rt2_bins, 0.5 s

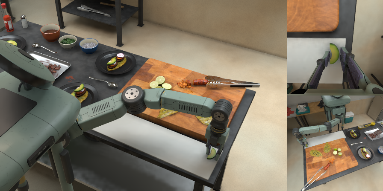R 523 -597 27, 0 0 -100, 0 -100 0, 31. Base. Camera -512 -810 1228, 67 36 -66, 48 -88 1

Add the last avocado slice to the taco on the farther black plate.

0 128 128 128 128 128 128 213 128 128 128
